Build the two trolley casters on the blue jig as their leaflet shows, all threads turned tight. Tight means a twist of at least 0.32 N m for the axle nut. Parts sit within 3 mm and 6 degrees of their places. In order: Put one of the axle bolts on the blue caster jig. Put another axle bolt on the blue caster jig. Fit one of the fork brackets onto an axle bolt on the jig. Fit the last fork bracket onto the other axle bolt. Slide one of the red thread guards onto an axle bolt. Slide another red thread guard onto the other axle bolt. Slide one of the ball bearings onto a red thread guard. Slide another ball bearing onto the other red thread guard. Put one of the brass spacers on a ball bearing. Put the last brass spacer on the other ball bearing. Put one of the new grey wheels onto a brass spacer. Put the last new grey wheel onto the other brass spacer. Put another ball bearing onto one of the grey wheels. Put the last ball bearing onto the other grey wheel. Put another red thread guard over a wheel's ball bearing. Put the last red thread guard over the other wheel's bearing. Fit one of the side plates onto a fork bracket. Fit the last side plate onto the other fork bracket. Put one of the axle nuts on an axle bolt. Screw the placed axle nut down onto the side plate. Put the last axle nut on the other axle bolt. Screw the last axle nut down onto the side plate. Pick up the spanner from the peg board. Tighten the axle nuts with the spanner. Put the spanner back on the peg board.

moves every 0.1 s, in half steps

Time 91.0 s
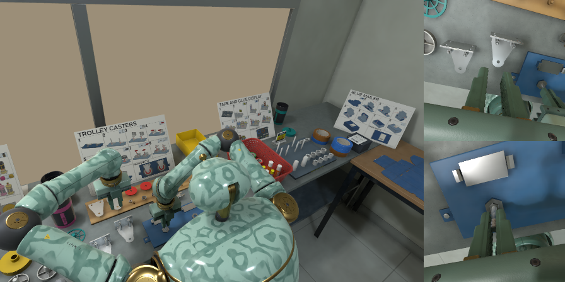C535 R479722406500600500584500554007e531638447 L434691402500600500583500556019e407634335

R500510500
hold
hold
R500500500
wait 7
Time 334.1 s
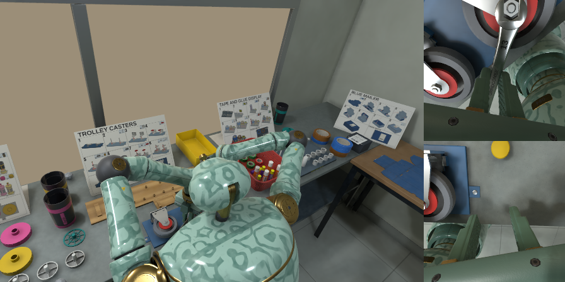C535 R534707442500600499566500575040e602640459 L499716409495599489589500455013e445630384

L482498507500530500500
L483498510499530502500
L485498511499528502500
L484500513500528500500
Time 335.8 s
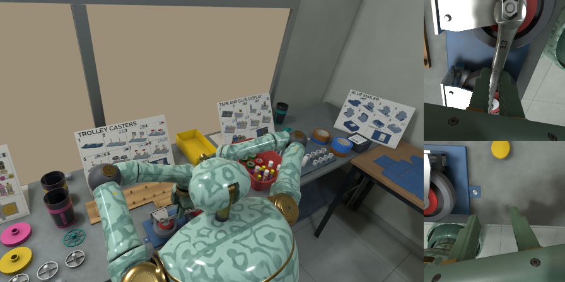C535 R533707442500600499566500575040e602640459 L491716416489599493550500413013e437639384

hold
hold
hold
L506498492500486500500
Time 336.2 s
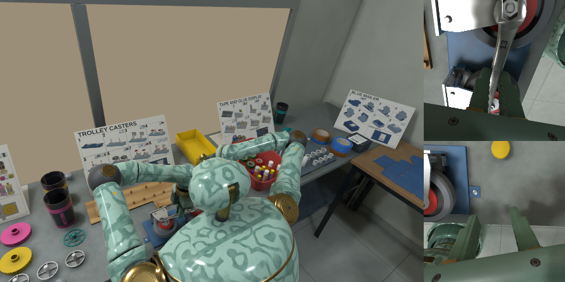C535 R533707442500600499566500575040e602640459 L491716416489599494549500413013e437639384

L512498483500470500500
L517498481502464501500
L517498481500464500500
L519498482500464500500
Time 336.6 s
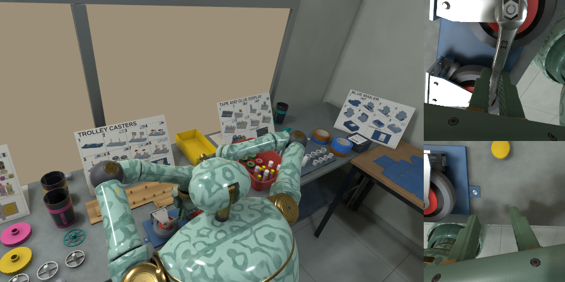C535 R533707442500600499566500575040e602640459 L493716413490599492568501427013e440635384

L519498482500466500500
L512494488500480500500
L505488493
L499484497
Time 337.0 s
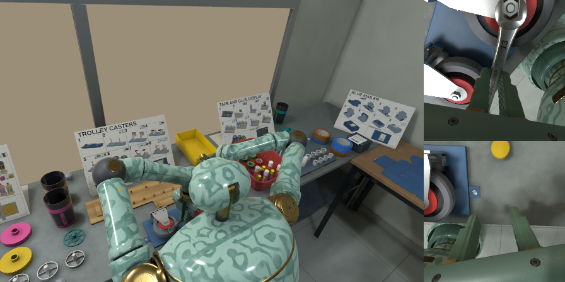C535 R533707442500600499566500575040e602640459 L496715410492599491579501439013e442632383

L497480497498500499500
L496480490498496499500
L489482480500490500500
L476490466500482500500
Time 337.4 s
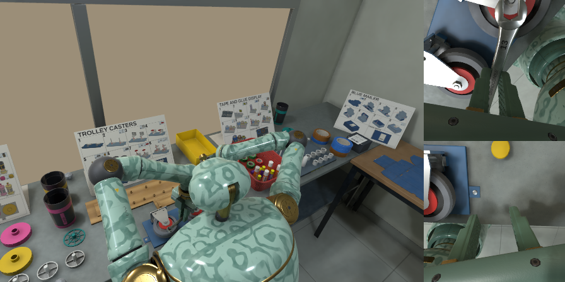C535 R533707442500600499566500575040e602640459 L495711408493599490581500442013e440629380

L463496449500474500500
L456498440500468500500
L455498437500466500500
L455498437497466501500
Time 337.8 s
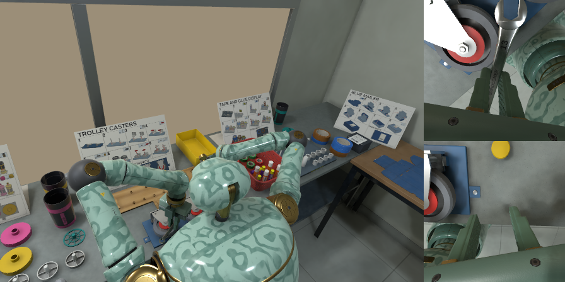C535 R533707442500600499566500575040e603640459 L486710396496599490592500461013e431625370

L459498439497466501500
L465500450499470502500
L474502465499476502500
L484510476
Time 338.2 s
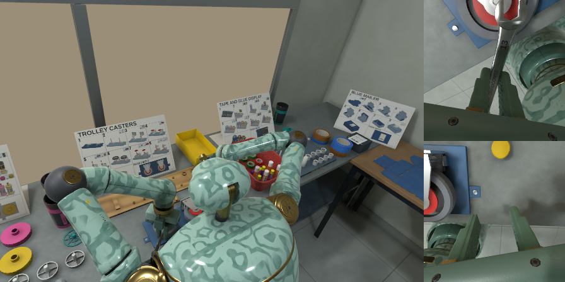C535 R533707442500600499566500575040e603640459 L478711386498599488598500483013e424622360

L489518485500496500500
L495514491
hold
hold
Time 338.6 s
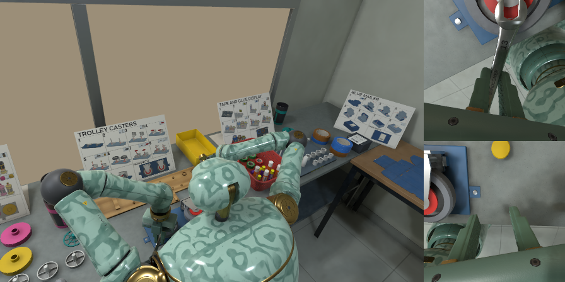C535 R533707442500600499566500575040e602640459 L476713384498599488599500484013e423623359

hold
L500508500
L500516500
L501512503
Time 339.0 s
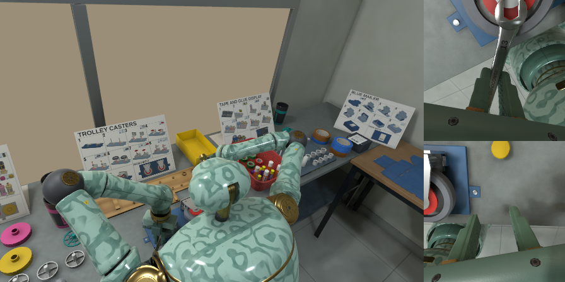C535 R533707442500600499566500575040e602640459 L476716384498599488599500484013e423625360

L501502507
L495498507500504500500
L485498504500510500500
L478500506500518500500
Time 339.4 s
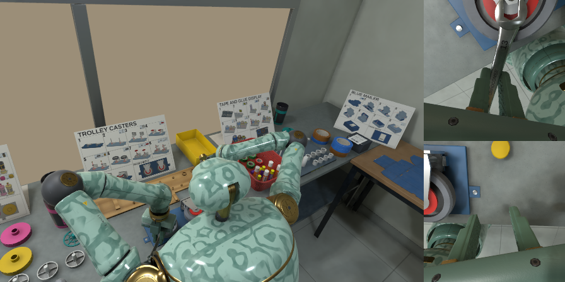C535 R533707442500600499566500575040e602640459 L474716385498599488598500479013e422626360

L477500508500526500500
L476500509500532500500
L476498511500534500500
L477498514502534501500
